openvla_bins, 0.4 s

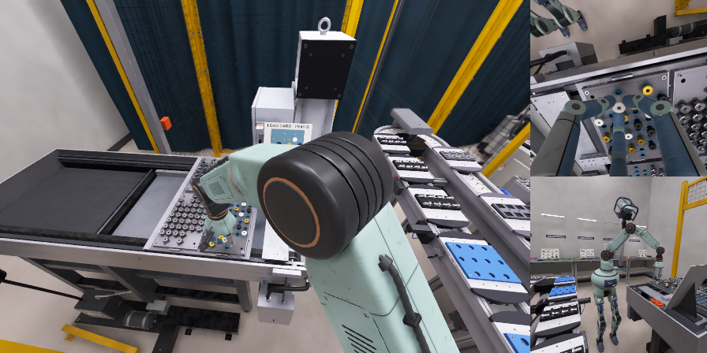R -136 215 653, 0 75 66, -67 -49 55, 13, tips 0 -13 145, 12 8 145, -13 8 145. Base. Camera 626, 0 -75 -66

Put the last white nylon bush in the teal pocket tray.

129 142 140 128 127 127 0 128 128 128 128 128 128 128 128 128 128 128 128
